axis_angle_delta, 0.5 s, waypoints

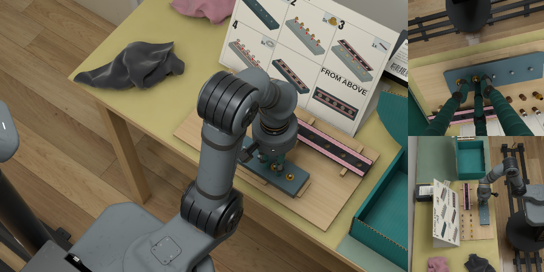R 450 -23 898, 1 0 -100, -50 87 -1, 26. Camera -179 -441 2362, 35 36 -86, 60 -79 -8

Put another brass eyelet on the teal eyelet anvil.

position: 8.7 14.6 1.7; rotation: 0.43 -0.80 -0.42 0.2; gripper: 2.9
